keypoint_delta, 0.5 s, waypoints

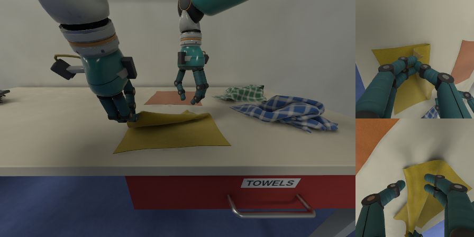R 38 110 390, 1 100 -2, 71 -2 -71, 36, tips 0 -27 145, 12 26 147, -12 26 147. L -113 115 261, 0 90 44, 0 -44 90, 0, tips 0 6 145, 12 -4 147, -12 -2 147. Base. Head 0 26. Camera 976, 0 44 90, 100 0 0

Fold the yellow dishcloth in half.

R496544500503501488507499507t500500500i500500500m500500500 L500500500t500472483i500523487m500521488 B500500500
